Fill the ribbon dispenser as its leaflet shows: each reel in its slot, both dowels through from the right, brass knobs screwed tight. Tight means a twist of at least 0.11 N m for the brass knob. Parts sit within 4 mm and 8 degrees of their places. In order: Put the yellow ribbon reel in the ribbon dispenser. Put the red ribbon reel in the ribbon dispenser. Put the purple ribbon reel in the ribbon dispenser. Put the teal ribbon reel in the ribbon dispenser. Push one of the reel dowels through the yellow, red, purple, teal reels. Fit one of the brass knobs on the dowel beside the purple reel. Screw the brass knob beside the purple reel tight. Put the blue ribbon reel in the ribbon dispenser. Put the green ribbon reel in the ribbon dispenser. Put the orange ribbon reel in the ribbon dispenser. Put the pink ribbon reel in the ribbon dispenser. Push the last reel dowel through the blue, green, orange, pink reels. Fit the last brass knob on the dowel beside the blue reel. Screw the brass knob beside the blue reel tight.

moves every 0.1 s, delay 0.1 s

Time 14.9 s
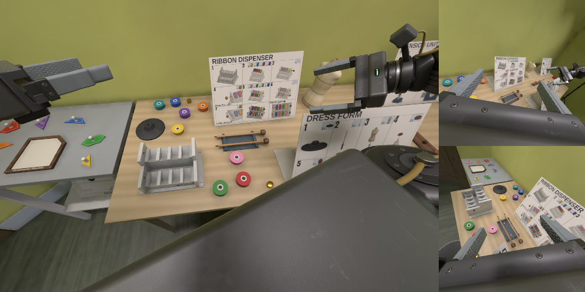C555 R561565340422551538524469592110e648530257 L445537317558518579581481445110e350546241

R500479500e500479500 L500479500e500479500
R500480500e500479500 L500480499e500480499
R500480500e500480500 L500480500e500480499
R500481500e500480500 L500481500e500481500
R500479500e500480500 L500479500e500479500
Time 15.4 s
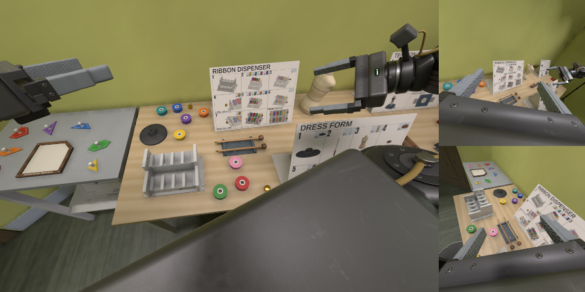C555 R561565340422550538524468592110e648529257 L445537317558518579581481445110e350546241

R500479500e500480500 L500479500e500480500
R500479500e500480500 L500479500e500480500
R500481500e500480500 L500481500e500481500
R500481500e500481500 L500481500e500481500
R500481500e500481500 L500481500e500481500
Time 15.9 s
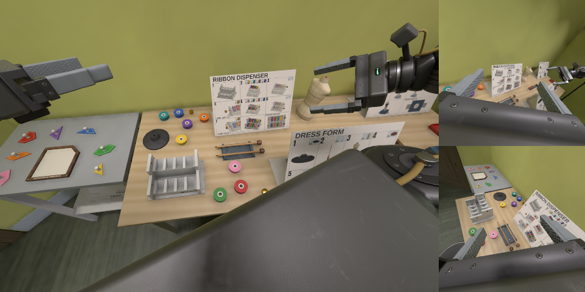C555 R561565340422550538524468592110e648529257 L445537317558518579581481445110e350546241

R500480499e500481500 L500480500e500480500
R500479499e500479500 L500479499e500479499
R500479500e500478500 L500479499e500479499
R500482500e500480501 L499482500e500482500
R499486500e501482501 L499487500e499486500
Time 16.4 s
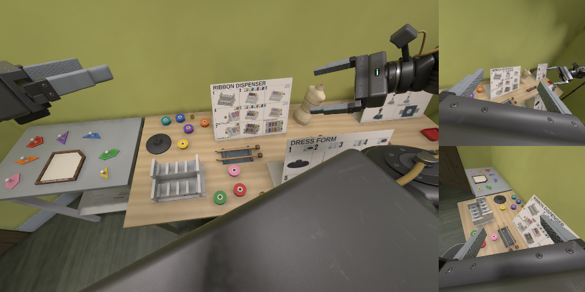C555 R561565340422550538524468592110e648530257 L445537317558518579581481445110e350546241

R499492500 L500492500
hold
hold
hold
hold
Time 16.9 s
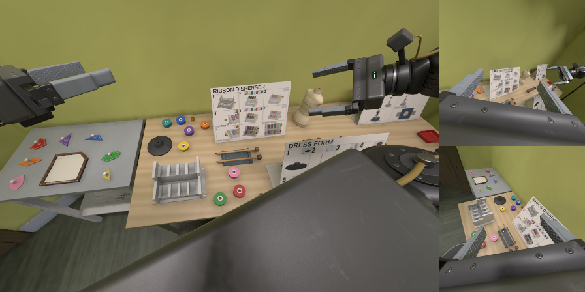C556 R561567340422550538524468592110e648529257 L445539317558518579581481445110e350546241

B500500501
B500500509
B500500523
L498500500 B500500538
R498499500 B500500552
R497499500 L497500499 B500500562
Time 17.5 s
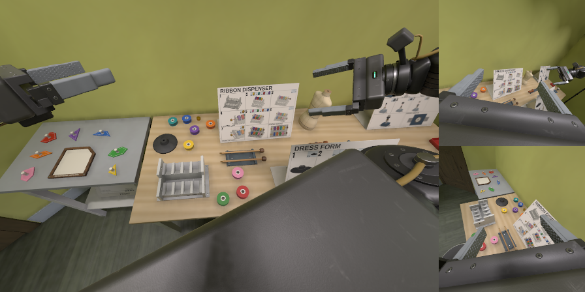C556 R561567340422550538524468592110e648529257 L445539317558518579581481445110e350546241

B500500567
R499500500 B500500569
B500500565
B500500559
B500500548
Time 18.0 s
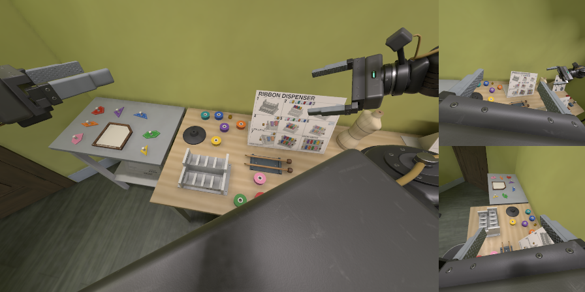C556 R560566340422550538524468592110e648529258 L445539317558518579581481445110e350546240

B500500534
R501500499 B500500518
R502500499 L502500500 B504500505
R503500499 L503499501 B517500500
B532500499
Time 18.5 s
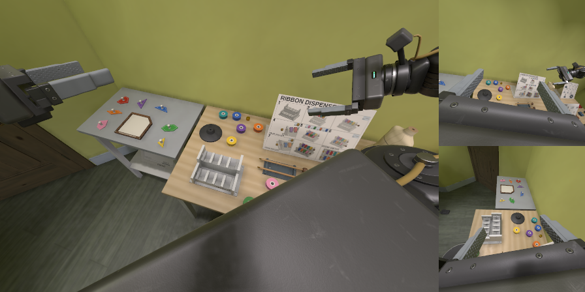C555 R561566340422550538524468592110e648529258 L445539317558518579581481445110e350546241

B542500499
B543500499
B534500500
B518500500
L505496489 B504500496
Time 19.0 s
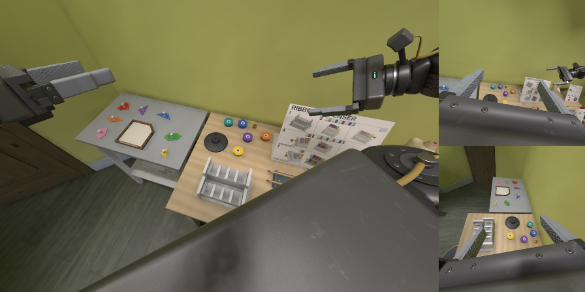C556 R561567339423551537524469592110e650529254 L445539317558519579581480445110e352546238

B499500488
B499500476
R500500502 L500501503 B500500465
B500500456
B500500448
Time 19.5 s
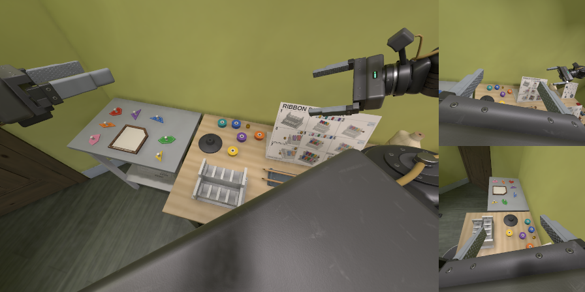C555 R561566340422550538524468592110e648529258 L445538317558518579581481445110e350546242

L502499499 B500500440
R504499495 B500500432
B500500428
B500500424
B500500422
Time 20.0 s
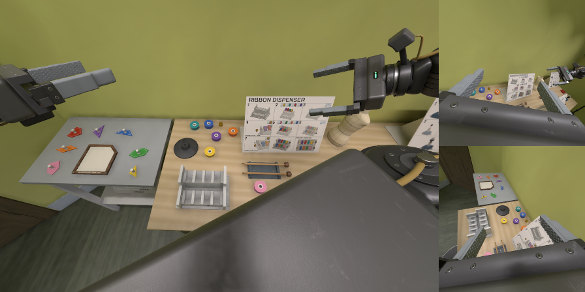C555 R561566340422550538524468592110e648529253 L445538318558518579581481445110e350546246

R499500501 L499500501 B500500421
B500500424
B500500428
B500500432
B500500436
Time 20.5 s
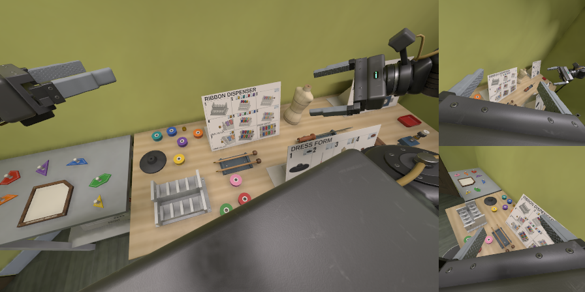C555 R561567339422550538524468592110e648529257 L446538317558518579581481445110e350546241

B500500446
B500500453
R499500500 L499500499 B500500463
B500500473
R499500500 L499500499 B500500484
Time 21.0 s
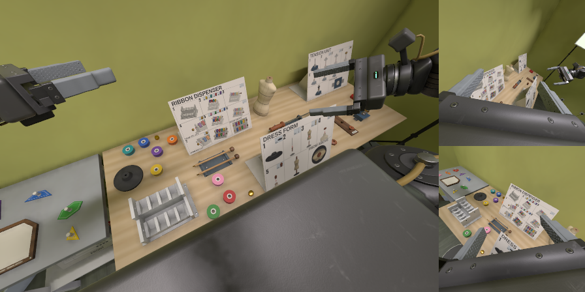C556 R561566339422550538524468592110e648529257 L446539317558518579581481445110e350546241

R498499500 L498500499
hold
hold
hold
hold
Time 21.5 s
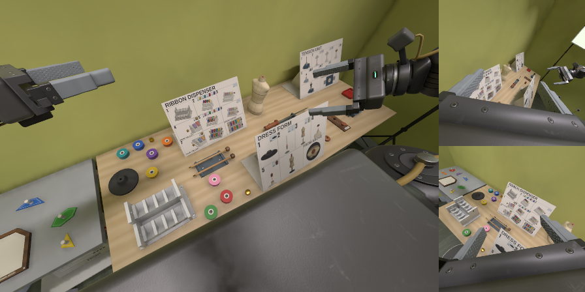C555 R561566340422550538524468592110e648529257 L445539317558518579581481445110e350546241

R498500509498498500492 L495499504497494502495
R494502518496495500473 L487498508493487503486
R487509528492491500500 L480497513489479505500
R480517530490488501480 L475500517486473507491
R472529515490488501500 L471505518484469508500e538412516
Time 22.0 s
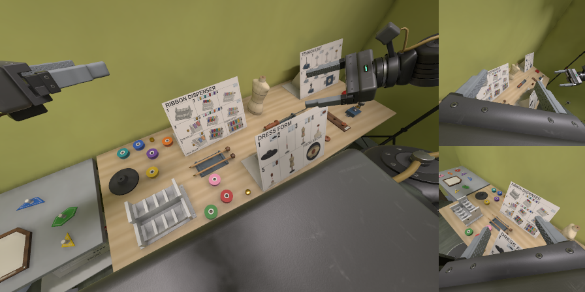C555 R559568346420553529518474595084e649529270 L441538320544527586590480460096e353534245

R467539495491490500500 L469514517484468508493e547411511
R466543477493493500500 L469529512485469508500e553424514
R469539470496495500500 L472540507487473507500e554443521
R481524479498497500500e496500513 L481530503492483504500e537469517
R492510492e496489507 L491514502e518486507
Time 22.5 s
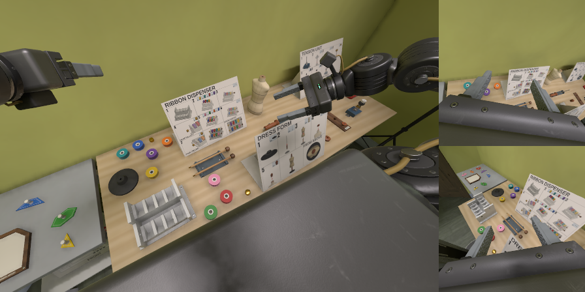C555 R541587342416554507501488599078e646536295 L425551328491554584598489517080e377494254

Re496482502 L497504501e506496501
R499499499e495480502 Le502499500
Re494480503
Re494479503
Re492478504
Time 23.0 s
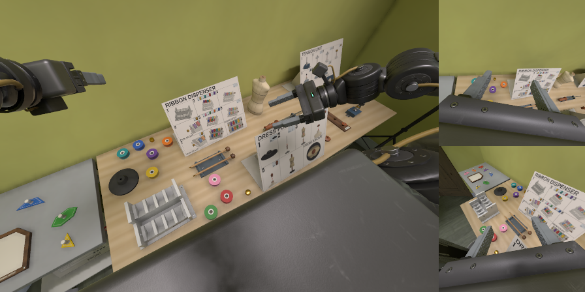C555 R541589341417555507501489599078e644527296 L424552328488555583597490520080e379493254

Re491477505
Re489476506
Re488476507
Re487475508
Re485475509
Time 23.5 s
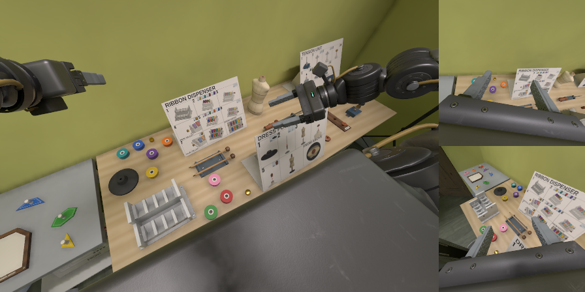C556 R541589341417555507501489599078e639517298 L424552328488555583597490520080e379493254

Re483475510
Re482476511
R499501499e482478512 L500501500500499500503
R489513490498498500500e489498520 L497521501499497501500e513495510
R477530478497496500500e499525530 L495546502497495502500e528490521
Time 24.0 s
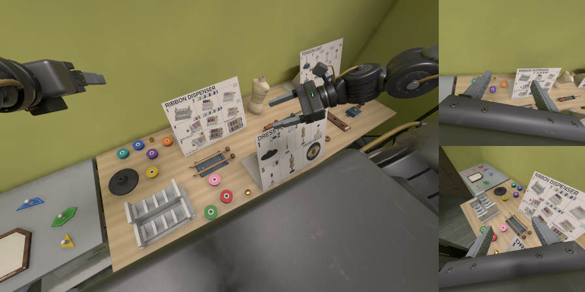C555 R540589341417555507500489599078e630505306 L424553328487555583597490521083e381492256

R471541471496495501500e506549535 L495562503496495502495e540492531
R471543471495495501500e511564531 L497564503497495501500e540503540
R476537477496496500500e509562523 L498554502e530516539
R482529482497497500500e502546518 L497542499499498500500e519521533
R485523484498497499500e496532517 L496534498499498500500
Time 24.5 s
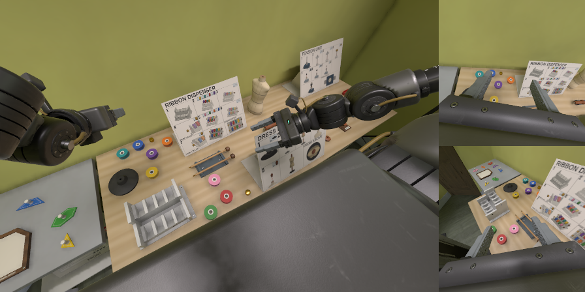C556 R526608327416554496493496600078e632532319 L422582329480558579596494529078e396495273

R486522484e493527517 L496531498499498501500
R488523485499499500500e491526517 L498532500499498501500
R491525487498499500500e484517523 L500532501
R492526489e474510531 L500532501499498500500
R491525489499498500500e464506537 L498533501499498500500
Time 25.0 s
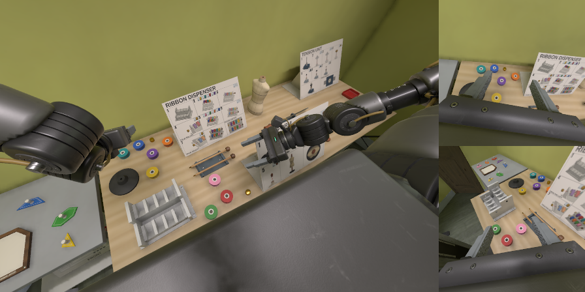C555 R521619321416554493490498599078e628542328 L421597329477559578595495532078e403505284

R493517492e471503528 L496541501499498501500
R497508496e485500514 L495554500498497501500
L498544500
L501521499
L501504499
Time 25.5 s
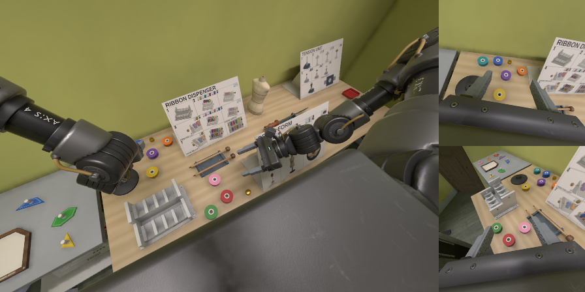C556 R519626318417554491488499599078e618543339 L420618329474560575593496536078e410524295

hold
hold
hold
hold
hold
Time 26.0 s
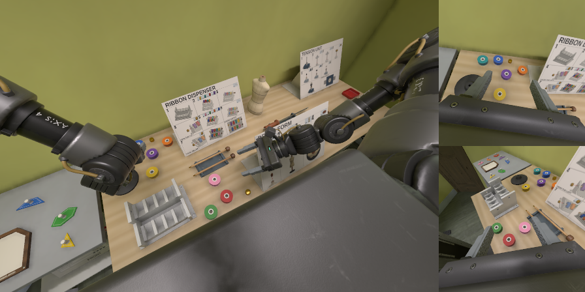C555 R519626318417554491488499599078e618543339 L420620329474560575593496536078e410526296

L501499500
R500500499 L500499500
hold
hold
hold
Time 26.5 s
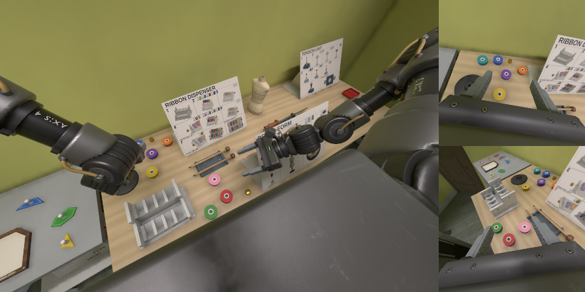C555 R519626318417554491488499599078e618543339 L420619329474560575593496536078e409526296

R498495503 L500510500500499500500
R496488507 L499522500
R492480513 L498537500499498501500
R490475517500500499500 L496548501498497501500
R487469521 L496557501498497500500
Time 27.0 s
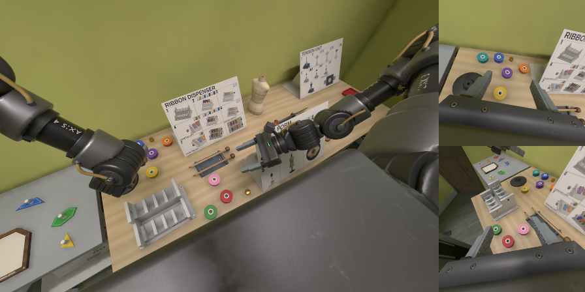C555 R517622321416554491488499599078e617539339 L419627330472560575593497537078e410534298

R485465523 L496560501499497500500
R484464525 L497562500499497501500e479565491
R484466526 L497560500498497501500e469563482
R486470523 L494556502498497500500e473549480
R488475519 L494549505499498500500e486533488
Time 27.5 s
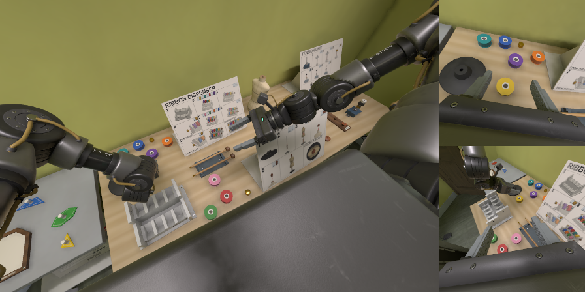C556 R510605333417555491488499599078e611521338 L418658330467562571590500543078e403564296

R492482514 L495535507e495519493
R495488510 L498521508e499510496
R498494505 L499509505e498502498
L500503502
hold
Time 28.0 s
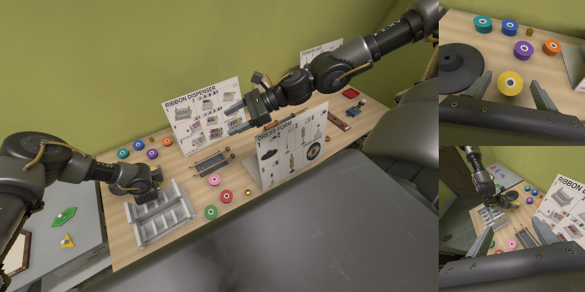C556 R506596339417555491488499599078e607513337 L415675333465563569590500545078e399575292

hold
hold
hold
hold
L500500498
hold
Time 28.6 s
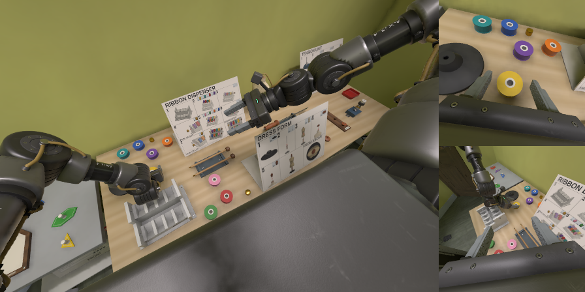C556 R506597339417555491488499599078e607513337 L415675334466563570590500544078e399575292

hold
L500500500
hold
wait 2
R501499501500501500500
R504499503500502500500
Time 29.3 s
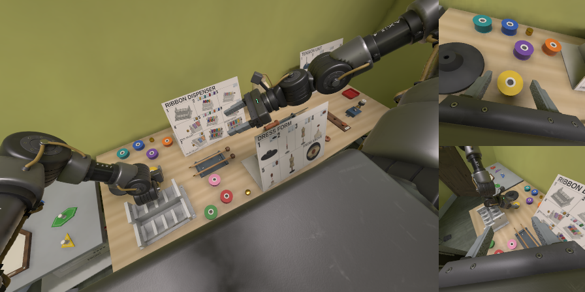C556 R506597339417555491488499599078e607513337 L416675333466563570590500544078e399575292

R507499506501503500500
R509498508501504499500
R511497510501505499500
R514497512501506499500
R516497513501507499500
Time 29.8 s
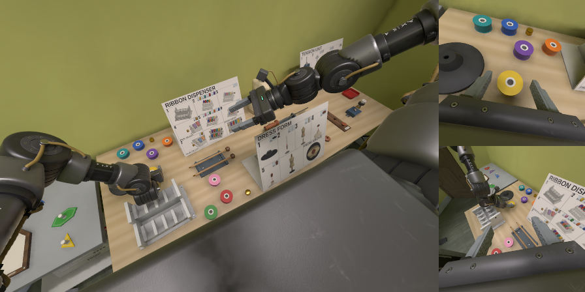C556 R510596343417556497495498600078e611513334 L416675333466563570590500544078e399575292

R518497515501508500500
R519498515501509500500
R520498514500510500500
R520498513499510500500e523511480
R520499513499511501500e525516479
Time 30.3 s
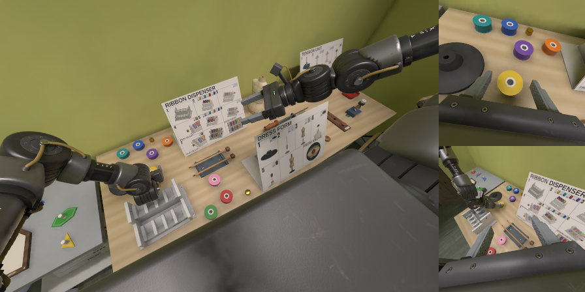C556 R520594351418556510511497599078e621514326 L416675333466563570590500544078e399575292

R519501512499511502500e524519480
R518502510498510502500e521521482
R515504508497509503500e521525483
R511505507496508503500e518529486
R506507505496508504500e517533488
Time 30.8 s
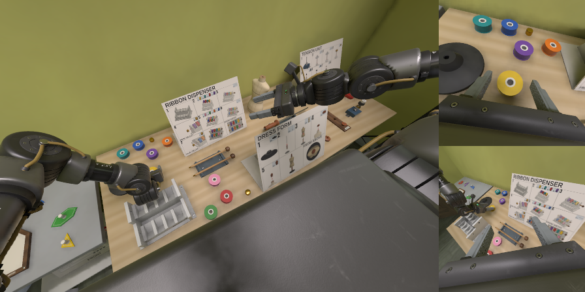C555 R529596357418553523529503596078e635528315 L415675333466563570590500544078e399575292

R501507503495507504500e513535492
R496508500495505505500e509535496 L500500500
R491509499495503505500e505538500
R486509497495501504500e502538504
R481508496494499503500
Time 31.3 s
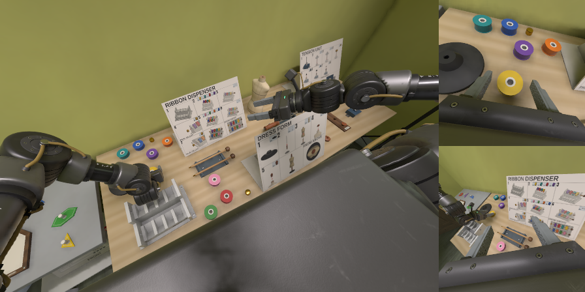C555 R527600357416548525536514592078e639547313 L416675333466563570590500544078e399575292

R477507494495498503500
R473506492496497503500e489531517
R470504491496495502500e485526521
R468502490497493500500e481522525
R468502489498493499500e478519526
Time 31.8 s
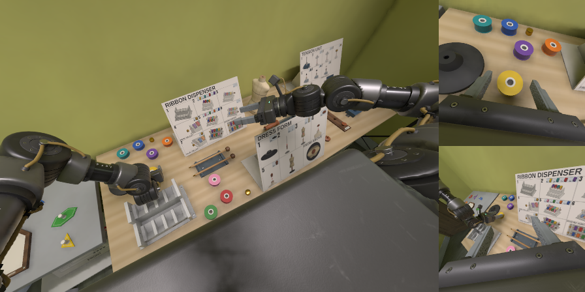C555 R515603353413546517530522593078e635559320 L416675333466563570590500544078e399575292

R468501488499493498500e477512527
R470499488500492497500e475505528
R472498488501491496500e473502528
R475499489502492495500e474499526
R477499490503492494500e473494526
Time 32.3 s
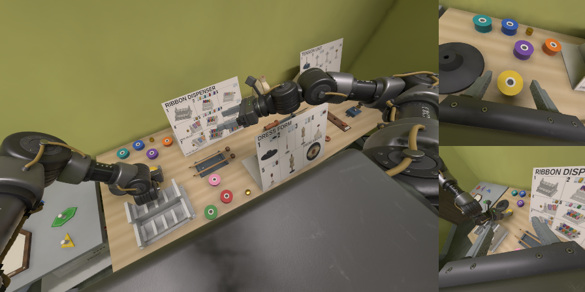C556 R499603347414551504517521596078e622565334 L416675333466563570590500544078e399575292

R480499491504492494500e473488524
R483499492505493493500e475487522
R486498494505494493500e477486519
R488498495505494493500e478485517
R490498497505495494500e479483514
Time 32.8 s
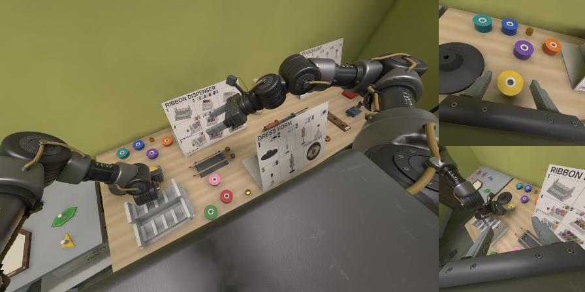C556 R490602343420560498507512599078e609560345 L416675333466563570590500544078e399575292

R493499498505496494500e481482512
R495500499505496494500e484481511
R496499500505497494500e486485508
R497498500504498495500e488485506
R498499500503498496500
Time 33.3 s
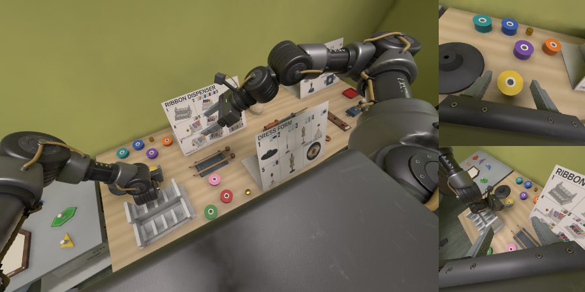C556 R487602343427569499501503600078e599550352 L416675333466563570590500544078e399575292

R499500500502499497500
R500499501502499498500
hold
hold
hold
L499508500e500505499
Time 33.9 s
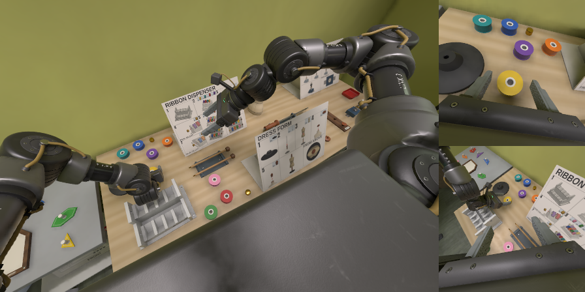C556 R487602343429571499499500600078e597548353 L416675333466563570590500544078e399575292

L499516501e502512497
L499519501e500515495
L499517501500501500468e499513495
L499510501e499507497
hold
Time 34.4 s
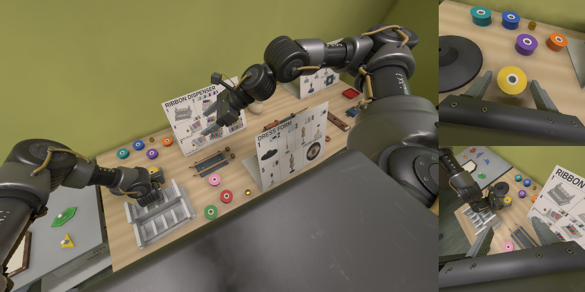C556 R487601343429571499499500600078e597548353 L415682334466563570590500544076e399581290

hold
hold
hold
R500501499 L500498499
R502507495 L501490499e490497496
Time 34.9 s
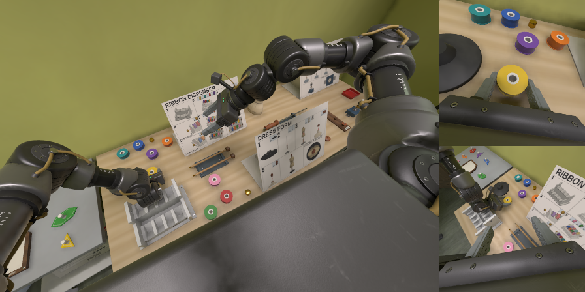C556 R487602343429571499499500600078e597548353 L415682334466563570590500544057e399580290

R506516490 L501480497500499499500
R510526484500499501500 L504469494499496495500
R514535479500498501500e514521493 L508463490498493490500
R517543475500498500500e515528491 L512469486496488483500
R518546473500498500500e515533488 L514480483494483477500
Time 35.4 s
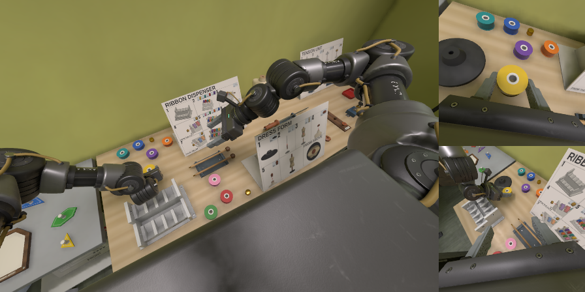C556 R492616335429570498497500600078e601557350 L418668330469570564585489552057e384580281

R518547472500497501500e517533485 L515487481493480474500
R519548472500497501500e518533483 L517489481493479473500e489512485
R519548472 L518490481493479472500e488505486
R519549472500498500500 L519490480492479472500
R518548472500497500500 L519489480492480472500
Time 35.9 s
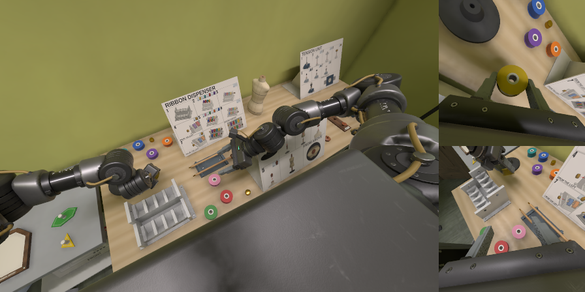C556 R501641320429570495493500600078e610575341 L427662320487588547549465580057e377585272

R518548471500497501500 L520488480492480471500
R519548471500498501500 L520488481492480471500
R518547473500498501500 L520487481493480472500
R511545478500498500500 L520487481493480472500
R503540484e492524493 L520487482493481471500
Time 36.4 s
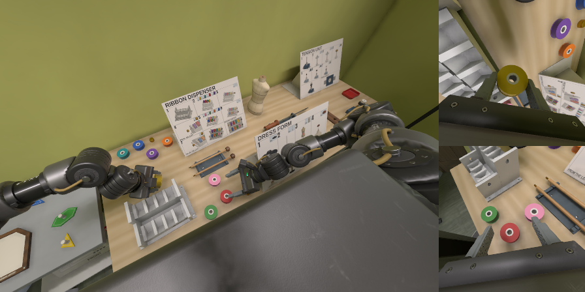C555 R510663308428569492489500599078e615587332 L436656311515592537503463593057e370586264

R497531490500499500500 L520486483492481471500e484514465
R494521496 L519487484492480471500
R496510499 L518493485493481473500
L517500487494483476500
L511509492497489484500
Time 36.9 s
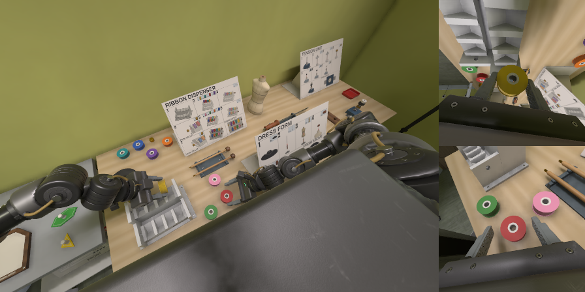C556 R509675304428569491488500599078e611596330 L446651303545582536458484589057e363592246

L504515497499495493500
L500512500500499498500
hold
L500501501
hold
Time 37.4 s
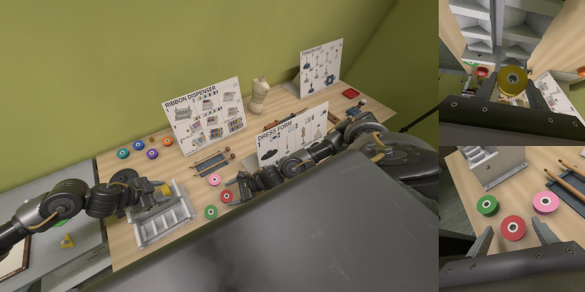C556 R509675304429569491488500599078e611596330 L447655302551577538450491586057e363599238

hold
R499503500 L500503500
R499506500 L500507500
R499509499 L501511500
R498510499 L501513500
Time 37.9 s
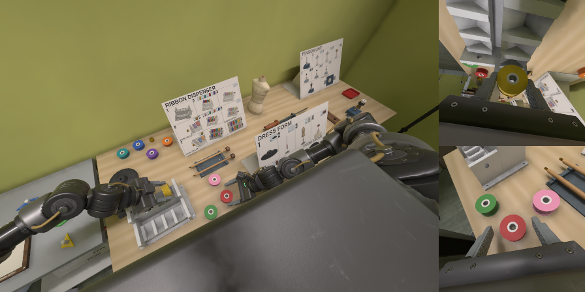C556 R508677304429569491488500599078e610597330 L447657302551577538450491586057e363599237

R498511499 L500513500
R499510500 L499512501
R500508500 L499510501
R500506500500500500468 L500508501500500500514
R499503500 L500504500500500500507
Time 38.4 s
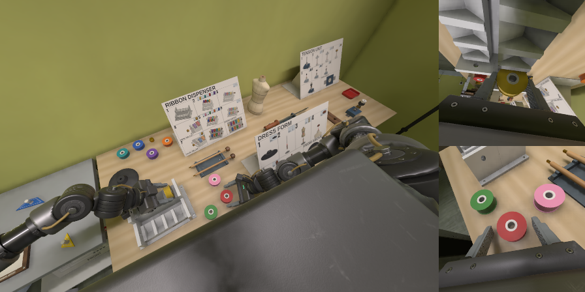C556 R508682304429569491488500599078e608600329 L447663303551577538450491586059e365603236

hold
R500500500
hold
hold
R500498500 L500498500
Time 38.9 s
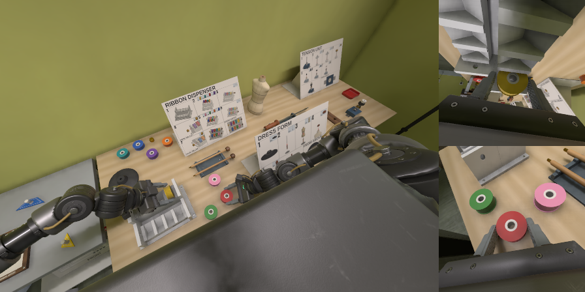C555 R508682304428569491488500599057e608600329 L447664303551577537450491586064e365603236

R501490500 L501490499
R501479500500501500500 L501479499
R498466499497504499500 L500466500501501501500
R493456498492507498500 L497460502502504505505
R481457497485514496500 L491472511507511512500e495473526
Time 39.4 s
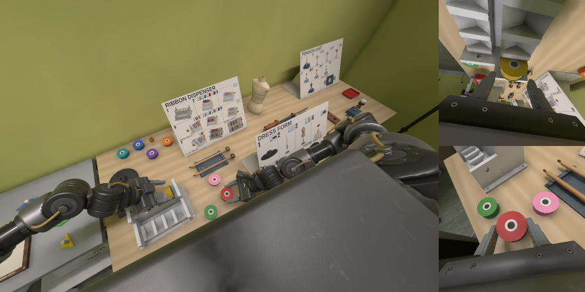C555 R507672304429570492491503600057e610597330 L447654303550578538451489587064e363600238

R471464496479520494500e472494525 L484492520511517519503
R465469496476524493500e458497531 L480506525512521523500
R465470496476524493500e450492534 L478511527513521524500
R466471494476524493500e442486536 L478512527513521524500
R466472493476524493500 L479511526513521524503
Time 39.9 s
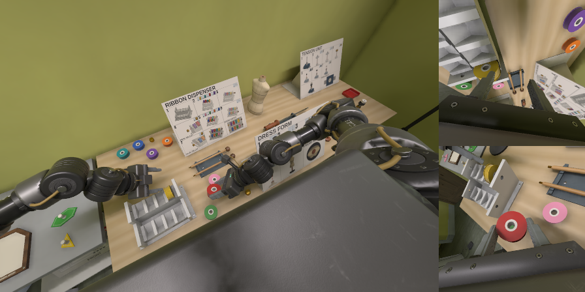C556 R491653301433574490533541585057e590591346 L437653315531586541495458591067e364590251

R466474494476525492500 L480510526514521524500
R466477495475525492500 L479511527514520524505
R465480494475525492500 L479511527514520524500
R466484494475524493500 L479510526514521524500
R466487494475525493500 L480509527514521524500
